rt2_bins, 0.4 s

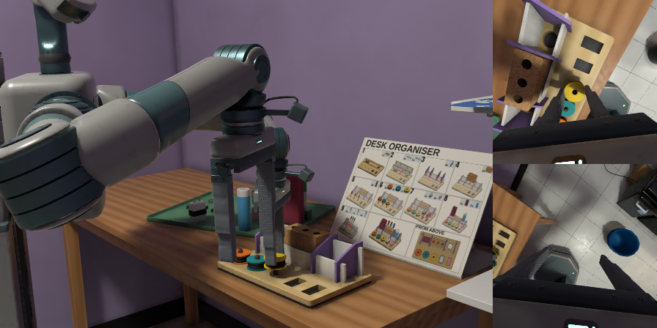R 349 -481 971, 0 0 -100, -63 -78 0, 128. L 496 -78 787, 0 0 -100, -55 -84 0, 50. Base. Camera 158 -1353 1269, 21 96 -20, 97 -22 -4

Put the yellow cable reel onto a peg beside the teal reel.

0 128 128 128 128 128 128 0 128 128 120 128 128 128 176 128 128 128
